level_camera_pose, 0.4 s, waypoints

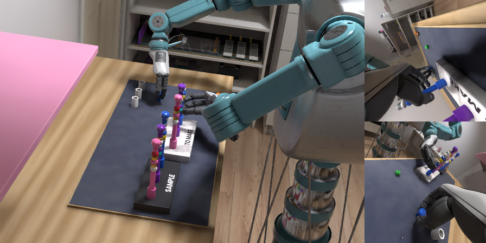R 21 899 1784, 0 100 0, 5 0 -100, 22, tips 15 28 124, 22 65 126, 4 65 126. L 89 855 1603, -92 38 11, -12 0 -99, 17, tips 15 -31 125, 21 -63 125, 4 -63 125. Base. Camera 939, 5 49 87, 99 -10 0
R505725696500600500505500400022t500500500i500500500m500500500 L522714651408538511488500401017t500500500i500500500m500500500 B500500500

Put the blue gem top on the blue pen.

R505725696500600500504500400003t500505499i499495499m500495499 L522714651408538511488500401000t500492500i500508500m500509500
